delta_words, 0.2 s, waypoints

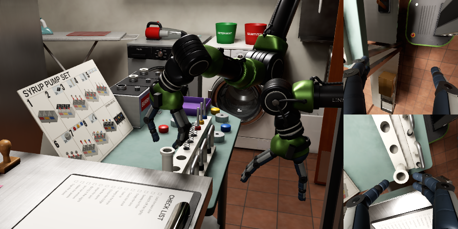R -16 389 876, 0 100 0, 85 0 -53, 49, tips 0 -34 145, 12 33 147, -12 33 146. L 254 494 819, -24 97 6, 93 25 -26, 126, tips 0 75 145, 12 -74 147, -12 -74 147. Base. Camera 1340, 0 34 94, 100 1 0

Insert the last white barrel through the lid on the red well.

R down 24 away 2 close 1t500501501i500498500m500500500 L right 0 tipaway 0i500500500m500500500 B500500500
